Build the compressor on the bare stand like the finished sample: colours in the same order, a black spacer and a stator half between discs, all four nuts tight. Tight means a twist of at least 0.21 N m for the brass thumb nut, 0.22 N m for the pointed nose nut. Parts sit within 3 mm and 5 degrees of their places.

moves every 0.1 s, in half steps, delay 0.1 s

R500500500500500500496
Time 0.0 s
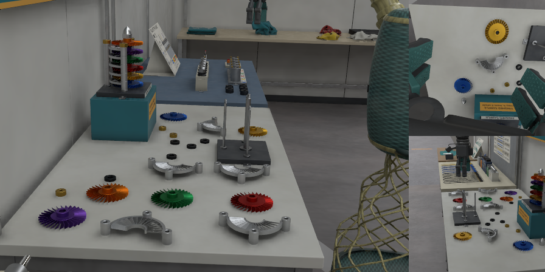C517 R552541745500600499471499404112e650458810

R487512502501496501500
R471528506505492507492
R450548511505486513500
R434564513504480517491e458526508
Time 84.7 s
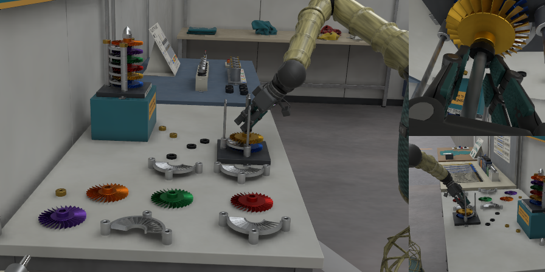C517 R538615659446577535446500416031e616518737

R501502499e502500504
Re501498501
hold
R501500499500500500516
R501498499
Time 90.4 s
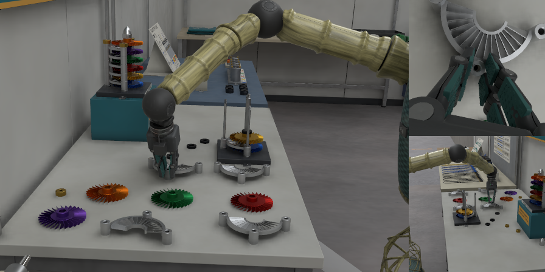C517 R478633598509591540598500479019e549531654

hold
hold
R501482501e502494504
R501464501e506484508
R500456500e507480507
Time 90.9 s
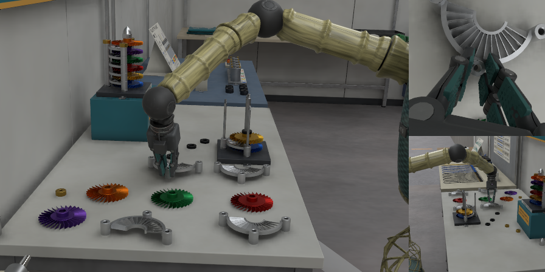C517 R478632599509591540598500479018e549531655

R500462497e506482503
R500478497
hold
hold
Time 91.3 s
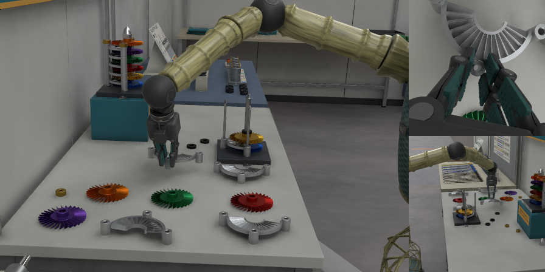C517 R478625598509592539598500479018e550527656

R500498500
R500494500
R500474500501500501500
R501450501
R506424505500506500500e516464512
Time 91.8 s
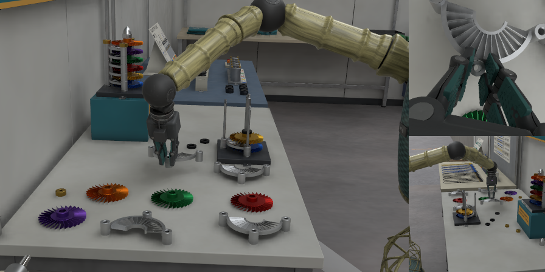C517 R478624599509591539598500479018e551526656

R512408514500512500500e521458522
R524406530501524499500e527452530
R533414544501534499500e532452540
R544428556501544499500e535460554
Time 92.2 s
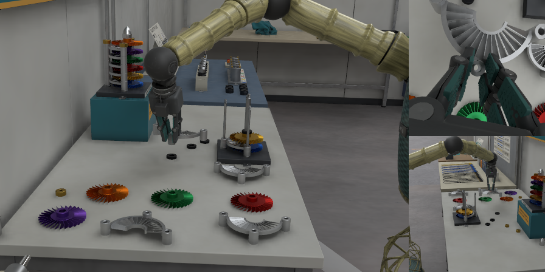C517 R481605602512591539595501470018e556516660

R550440567501550499500e539466565
R553450575501552499500e543468572
R555452577501552499500e548470576
R558454576501552499500e552474580
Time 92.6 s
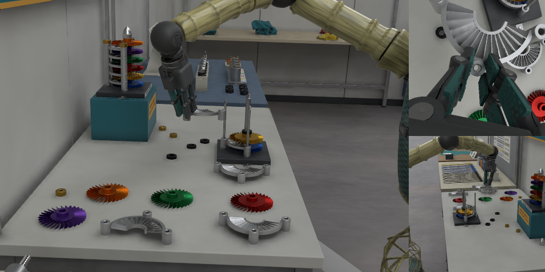C517 R490592614522592533582501443018e564508674

R558456576501550499500
R558458576500548497500
R559456575500548497500e566480579
R562458575501546499500e570486580
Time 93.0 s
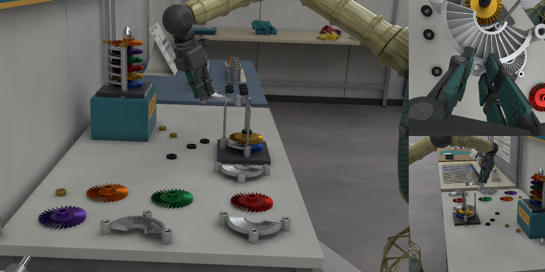C517 R502583630533592523555501417018e577502691

R562460575501546499500e575486579
R563464576501546499500e579488577
R563474573501544499500e580496575
R560504565501538499500
